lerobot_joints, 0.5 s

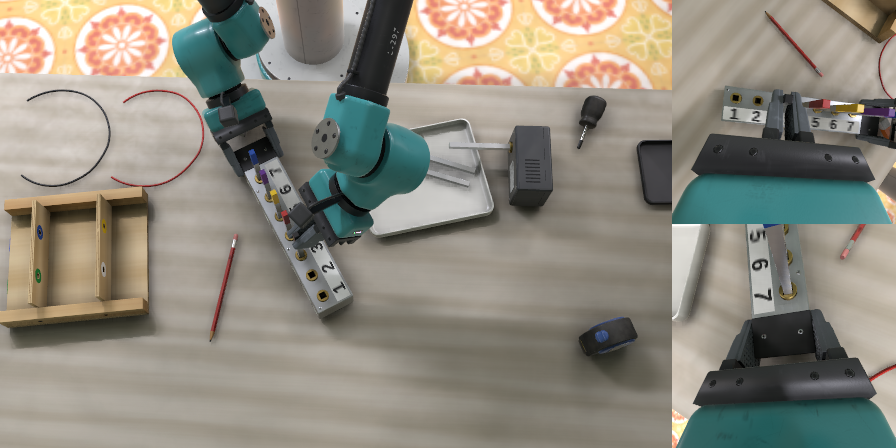R joints -13 51 115 5 -34 154, 672 -74 26, 73 34 -59, 42 -91 0, 60. L joints -12 63 55 26 43 -73, 839 4 116, 29 -65 -71, -91 -41 0, 7. Camera 1185 68 1140, -33 -2 -94, 5 100 -3
{"right_j1.pos": -12.6, "right_j2.pos": 51.3, "right_j3.pos": 115.1, "right_j4.pos": 4.9, "right_j5.pos": -34.0, "right_j6.pos": 153.5, "right_grip.pos": 64, "left_j1.pos": -11.6, "left_j2.pos": 63.3, "left_j3.pos": 54.6, "left_j4.pos": 25.9, "left_j5.pos": 43.3, "left_j6.pos": -73.3, "left_grip.pos": 8}

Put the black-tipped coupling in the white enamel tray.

{"right_j1.pos": -12.6, "right_j2.pos": 51.6, "right_j3.pos": 114.9, "right_j4.pos": 5.2, "right_j5.pos": -34.0, "right_j6.pos": 153.1, "right_grip.pos": 53, "left_j1.pos": -12.5, "left_j2.pos": 60.5, "left_j3.pos": 54.7, "left_j4.pos": 24.1, "left_j5.pos": 45.5, "left_j6.pos": -70.5, "left_grip.pos": 0}
